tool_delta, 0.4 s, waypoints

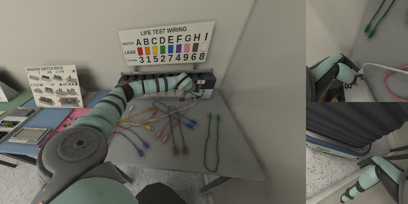R 219 965 -293, 19 88 -44, -23 47 85, 81, tips 13 -10 103, 18 89 104, 3 90 105. L 220 452 491, 4 90 44, -100 0 10, 0, tips 15 -32 104, 13 -50 105, 5 -38 52. Base. Head 41 37. Camera 1348, -7 68 73, 99 10 0

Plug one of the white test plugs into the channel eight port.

R500500500500500500500t500500500i500500500m500500500 L500500500t499484493i503516494m500500500 B500500500
